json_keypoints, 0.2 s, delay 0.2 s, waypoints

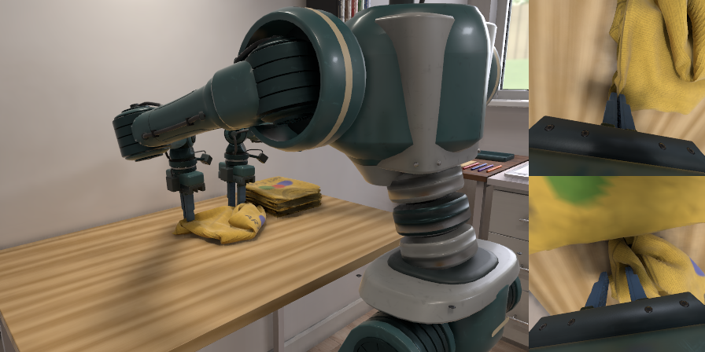R 573 -75 829, 0 6 -100, -100 -2 0, 31. L 562 87 839, 0 -4 -100, -100 -1 0, 2. Base. Camera -342 607 1186, 74 -64 -23, -66 -75 -2
{"right": {"points": [573.0, -81.4, 948.5, 598.7, -74.2, 828.8, 548.1, -75.0, 828.6]}, "left": {"points": [562.6, 92.2, 959.2, 551.2, 86.8, 839.3, 573.6, 87.0, 839.3]}, "base": [0.0, 0.0, 0.000]}

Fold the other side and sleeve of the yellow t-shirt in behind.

{"right": {"points": [573.7, -80.7, 962.9, 598.6, -74.2, 843.0, 548.0, -75.0, 843.1]}, "left": {"points": [562.3, 91.9, 959.6, 550.2, 86.5, 839.8, 574.0, 86.7, 839.7]}, "base": [0.0, -0.1, 0.000]}
